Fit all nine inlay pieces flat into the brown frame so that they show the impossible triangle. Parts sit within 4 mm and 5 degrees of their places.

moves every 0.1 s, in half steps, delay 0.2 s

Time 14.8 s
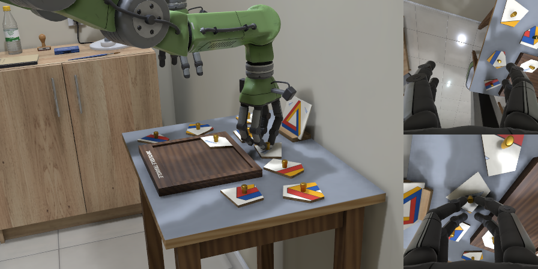C522 R527609512500600500431500428012t518486647i518515647m482514647r482486647e469530464 L481579572500600500548500412126t518574647i518426647m482426647r482574647e415526532

Rt500516492i500476488m500480490r500520490
Rt500515493i500478489m500484492r500516492
Rt500514494i500480491m500486493r500514493
R498488498t500512495i500482492m500488494r500512494
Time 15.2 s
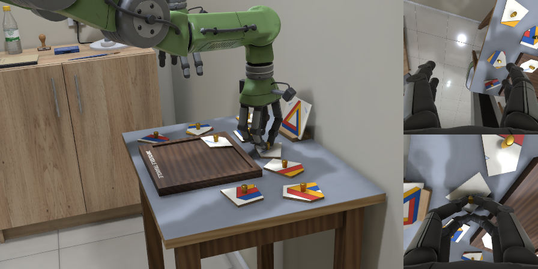C522 R527610512500600500431500428006t518489646i518511646m482505644r482495644e469530464 L481579572500600500548500412126t518574647i518426647m482426647r482574647e415526532

R496472496500498500500i500483492m500489495r500511495
R485458485500492500500t500511495i500484493m500490495r500510495
R467448469500484500500t500510496i500486494m500491496r500509496
R450454450500474500500t500509497i500487495m500492497r500508497
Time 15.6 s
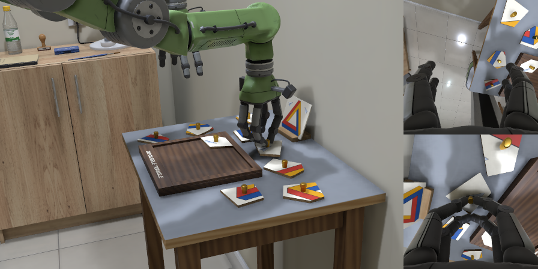C522 R527608512500600500431500428006t518489646i518511646m482505644r482495644e469530463 L481579572500600500548500412126t518574647i518426647m482426647r482574647e415526532

R440472440500468500500m500493497r500507497
R437492435500466502500t500508496i500489495m500494497r500506497
R436504437498466502500t500506497i500491496m500497498r500503498
R444512444498470502500t500504498i500494498m500499500r500501500e446510454 Le502502500
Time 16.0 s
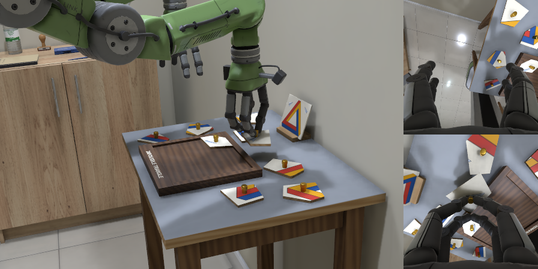C522 R518598503501600500444501417007t518489647i518512646m482506644r482494644e458535453 L481579572500600500548499412126t518574647i518426647m482426647r482574647e415526532

R454522454498474502500
R469524469500482500500t500507497i500490496m500495498r500505498
R485518483500492500500
R496508494
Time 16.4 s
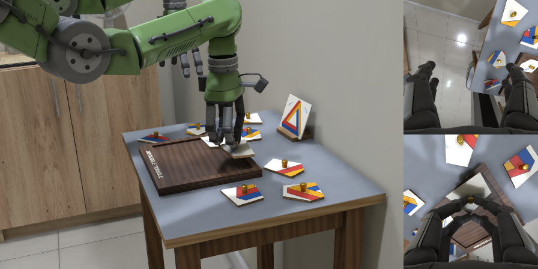C522 R506600491500600500464500407007t518489646i518512646m482507645r482493645e446538443 L481579572500600500548500412126t518574647i518426647m482426647r482574647e416527532

hold
hold
hold
hold
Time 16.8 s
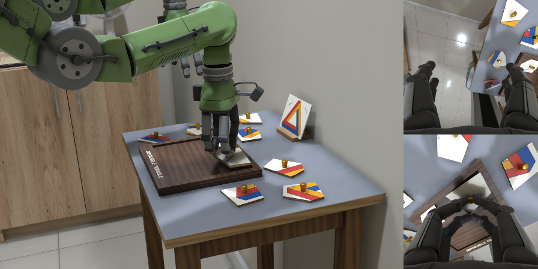C522 R505603489500600500468500405007t518489646i518512646m482506644r482494644e444540441 L481579572500600500548500412126t518574647i518426647m482426647r482574647e416527532

hold
R496504500500492498500
R496508500500488496500
R496512498500490496500
R498512498
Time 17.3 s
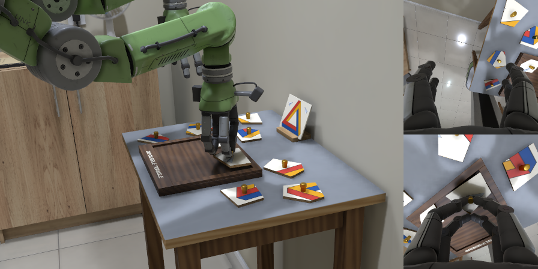C522 R505604489501600500470500405007t518489646i518512646m482506644r482494644e444540441 L481579572500600500548500412126t518574647i518426647m482426647r482574647e416527532

R504508498
R508502496
R506502494
hold
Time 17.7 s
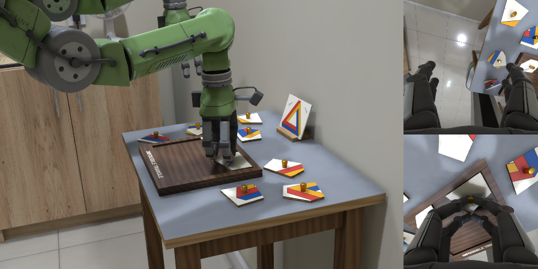C522 R505606489502600500474501403007t518489646i518512646m482506644r482494644e443540441 L481579572500600500548500412126t518574647i518426647m482426647r482574647e416527532

hold
hold
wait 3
R498498498t500504499i500495498m500498499r500502499
Rt501500500i500499500m500499500r500501500
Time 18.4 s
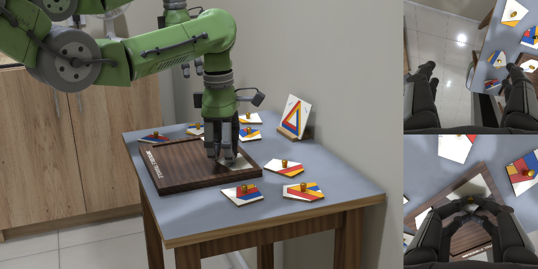C522 R506606489502600500474501404007t518489646i518512646m482506644r482494644e443540441 L481579572500600500548500412126t518574647i518426647m482426647r482574647e416527532

Rt500499500i500501500m500501500r500499500
Rt500499500i500502500m500502500r500498500
Rt500498500i500502500m500502500r500498500
Rt500497500i500503500m500503500r500497500
Rt500496500i500503500m500507501r500493501
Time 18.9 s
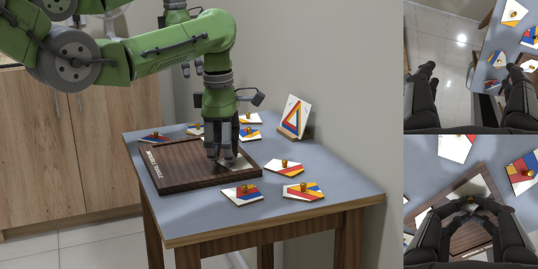C522 R506606489502600500474501404011t519487647i518514646m482508645r482492645e443540441 L481579572500600500548500412126t518574647i518426647m482426647r482574647e416527532

Ri500503500m500507501r500493501
R498496498t500498500m500506502r500494502
R498488498m500504501r500496501
R500480494
R503472466500496502500
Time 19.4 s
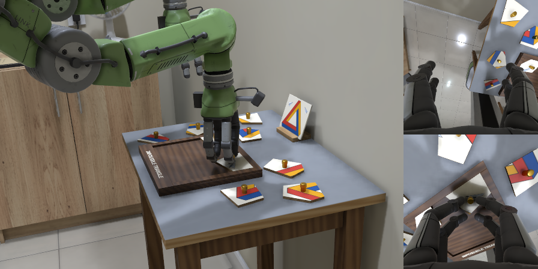C522 R505606489502600500474501403018t519483647i518517646m482515646r482485646e443540441 L481579572500600500548500412126t518574647i518426647m482426647r482574647e416527532

R507468434500492502500m500501500
R510478408500488502500
R512494396500486502500
R510508404498488502500
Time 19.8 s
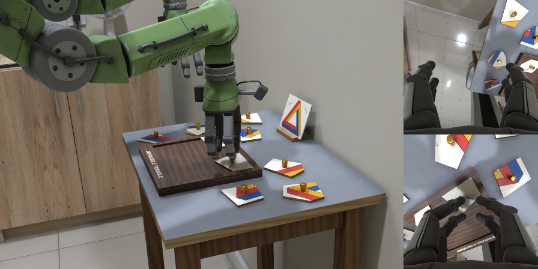C522 R506601482502600500476501403019t519482647i518518647m482517646r482483646e442539438 L481579572500600500548499412126t518574647i518426647m482426647r482574647e416527532

R509516422498490502500
R506516452
R501510482
R498504498
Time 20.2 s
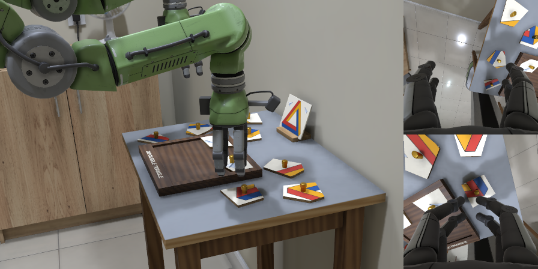C522 R509602462500600501485501401019t519482647i518518647m482518646r482483646e438539432 L481579571500600500548500412126t518574647i518426647m482426647r482574647e416527532

hold
hold
hold
R498498500500498500500
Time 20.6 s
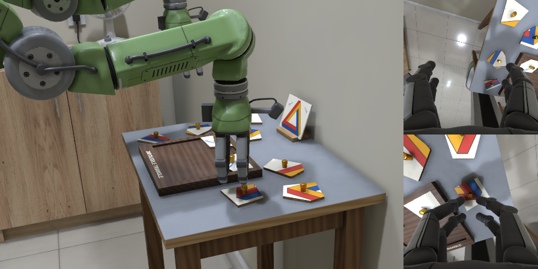C522 R509603460500600500486500401019t519482647i518518647m482518646r482483646e437540432 L481579572500600500548500412126t518574647i518426647m482426647r482574647e416527532

hold
hold
R500512500
R500522500
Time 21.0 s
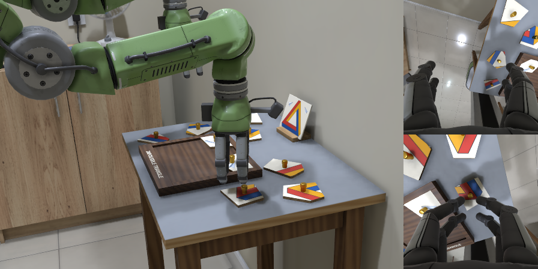C522 R509603460500600500487500401019t519482647i518518647m482518646r482483646e437539432 L481579571500600500548500412126t518574647i518426647m482426647r482574647e416527532

R500524500
R498522500t500503500i500497500m500498500r500502500
R498518498t500506500i500495500m500495500r500504500
R498510498r500504500
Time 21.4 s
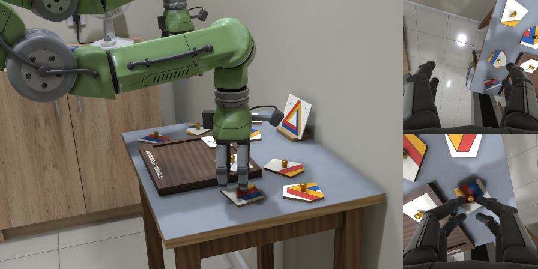C522 R509607460499600500487500401019t519482647i518518647m482518646r482483646e438540432 L481579572500600500548500412126t518574647i518426647m482426647r482574647e416527532

Rt500504500i500496500m500495500r500505500
R500500500t500504498i500495498m500495498r500505498
Rt500511495i500485493m500486494r500514494
Rt500516492i500476488m500479489r500521489
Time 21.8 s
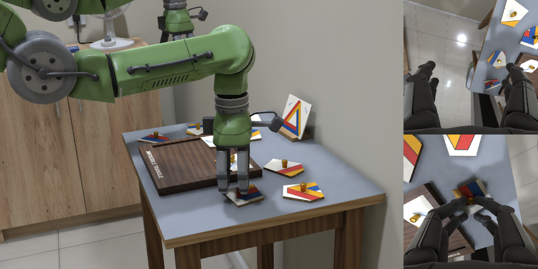C522 R509609460500600500487500401009t519488647i518513647m482512646r482487646e438541432 L481579572500600500548500412126t518574647i518426647m482426647r482574647e416527532

R498496500i500479490m500484492r500516492
R496482500500502500500
R494466506500506500500t500514494i500480491m500488494r500512494
R481452527500524500500t500513494i500481491
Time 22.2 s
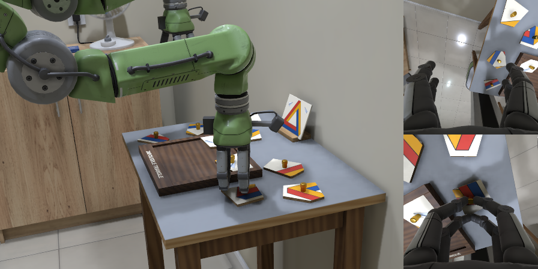C522 R509609460500600500487500401006t519489646i518511646m482505643r482494643e438541432 L482579572500600500548500412126t518574647i518426647m482426647r482574647e416527532

R466448551500546500500i500481492m500489495r500511495
R451462578500568500500i500482492
R442482598500586500500t500512495m500490496r500510496
R438494606502594500500t500511495i500483493m500491496r500509496
